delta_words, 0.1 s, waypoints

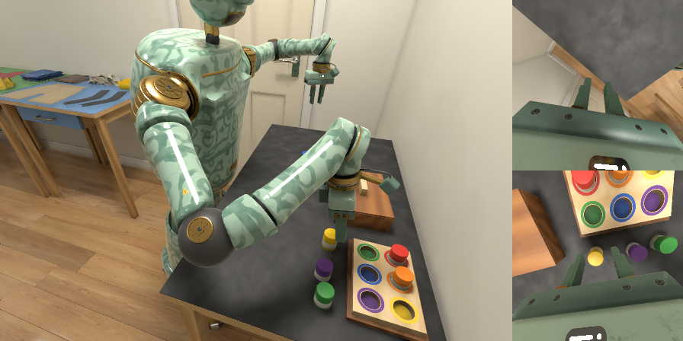R 194 418 392, 15 99 -6, -29 -2 -96, 49. L 257 349 1044, -1 100 1, -98 -1 -21, 24. Base. Camera 1298, 1 56 83, 100 -1 0

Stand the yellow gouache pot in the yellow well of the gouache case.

R left 11 down 17 away 10 tipaway 1 L near 1 cw 1 B500500500
